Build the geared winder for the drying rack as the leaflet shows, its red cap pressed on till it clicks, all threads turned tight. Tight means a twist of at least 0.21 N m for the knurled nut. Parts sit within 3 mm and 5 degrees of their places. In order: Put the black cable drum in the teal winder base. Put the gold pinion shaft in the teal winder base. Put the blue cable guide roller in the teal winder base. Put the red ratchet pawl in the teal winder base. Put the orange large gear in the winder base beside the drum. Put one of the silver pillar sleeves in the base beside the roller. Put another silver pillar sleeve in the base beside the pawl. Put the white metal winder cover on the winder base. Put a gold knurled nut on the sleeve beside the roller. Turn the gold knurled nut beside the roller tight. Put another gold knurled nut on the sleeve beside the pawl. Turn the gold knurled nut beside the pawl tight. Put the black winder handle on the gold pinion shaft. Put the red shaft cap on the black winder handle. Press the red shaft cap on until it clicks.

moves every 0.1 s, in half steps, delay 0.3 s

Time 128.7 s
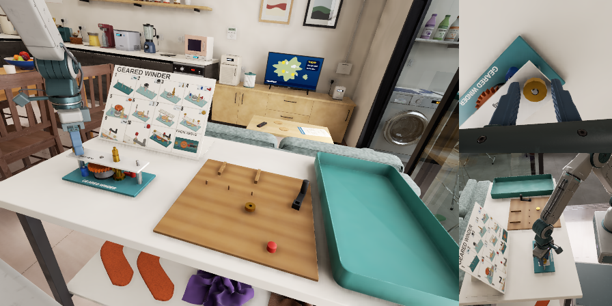C527 R395584392500600500431500573037e415463332

R501500498500472500478
hold
hold
hold
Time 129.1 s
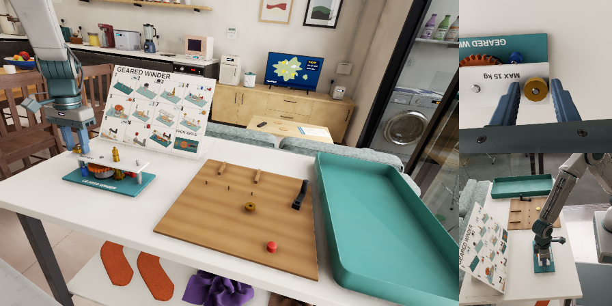C527 R395584392500600500402500519037e422464334

hold
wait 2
R500500500500548500500e478494496
R500500500502594501500
R500500500500618500500
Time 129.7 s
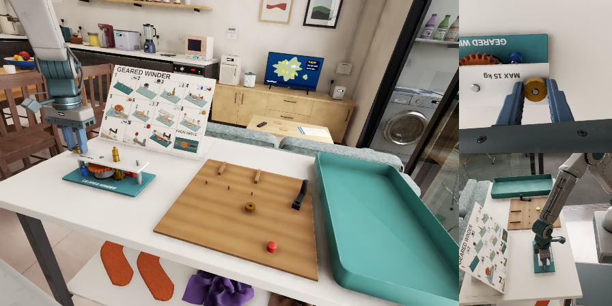C527 R395584392500600500402500518027e422464334

R500500500500620500500
R500500500500620500500
R500500500501618498500
R500500500500618500500e454498490
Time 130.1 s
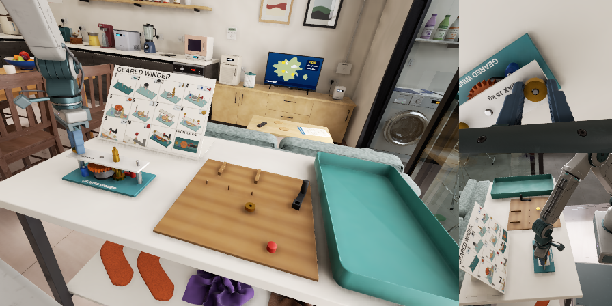C527 R395584392499600500432500573027e417463333

R500500500500618500500
R500500500500620500500
R500500500498620499500
R500500500500618500500
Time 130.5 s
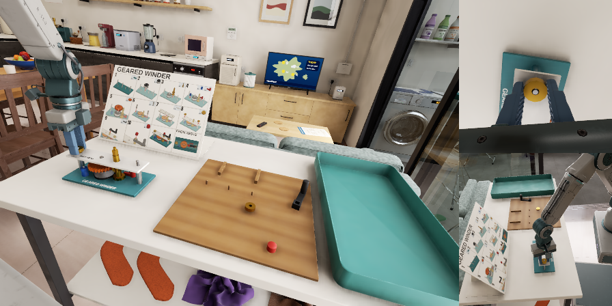C527 R395584391499600500510500600027e409462331

R500500500500618500500
R500500500500618500500
R500500500500618500500e455508493
R500500500500620500500
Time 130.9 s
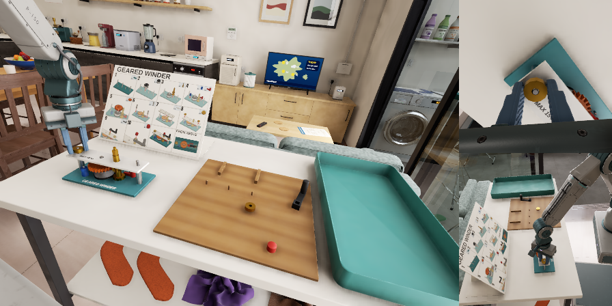C527 R395584391500600500581500559027e401463329

R500500500500620500500
R500500500500618500500
R500500500498618499500
R500500500498618499500
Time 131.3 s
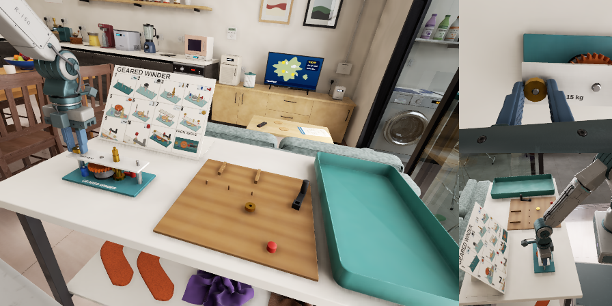C527 R395584391500600500597500478027e393464328

R500500500500620500500e450520492
R500500500500620500500
R500500500501618498500
R500500500501618498500
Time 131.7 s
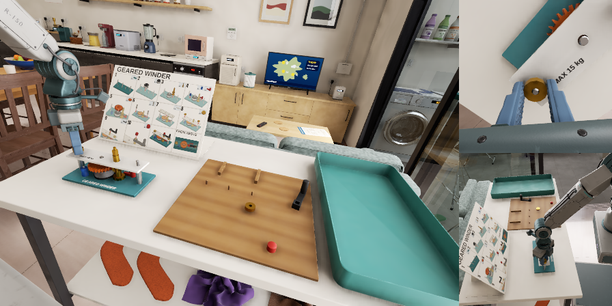C527 R395584391500600500548500412027e385467327

R500500500500618500500
R500500500500618500500
R500500500500614500500e454532495
R500500500500588500500
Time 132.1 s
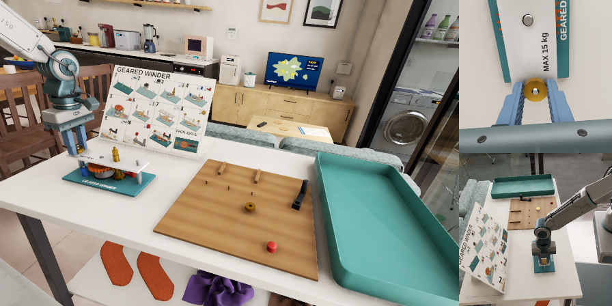C527 R395584392500600500466500406027e375471325

R500500500500558500500
R500500500500540500500
R500500500500536500500
R500500500500536500500
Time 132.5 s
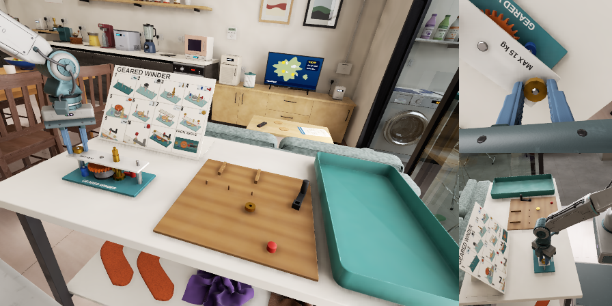C527 R395585392500600500413500450027e367477324

R500500500500538500500
R500500500500538500500
R500500500500538500500
R500500500500538500500
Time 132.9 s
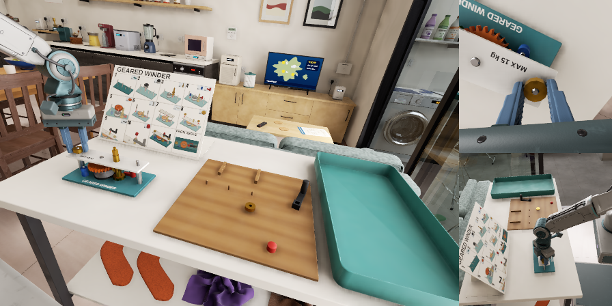C527 R395585392500600500403500475027e364479324

R500500500500536500500
R500500500500488500500
hold
hold
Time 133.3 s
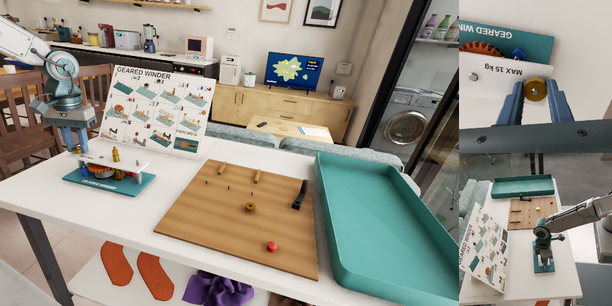C527 R395585392500600500400500501027e362481324

hold
hold
R500500500500508500500
R500500500500514500500
R500500500500514500500
